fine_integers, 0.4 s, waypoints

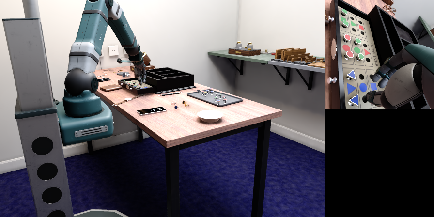R 454 458 71, 8 1 -100, 61 79 5, 18, tips 15 30 125, 21 64 126, 3 63 126. Base. Camera -80 -1011 419, 39 87 -31, 91 -42 -3
45398,45849,7108,9979,29035,519,1820,1472,3016,12452,2116,6354,12611,342,6318,12580,0,0,0

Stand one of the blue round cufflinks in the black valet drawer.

48786,36580,7087,11661,28184,169,1834,1459,3027,12454,2112,6321,12614,438,6316,12484,-1,1,-1
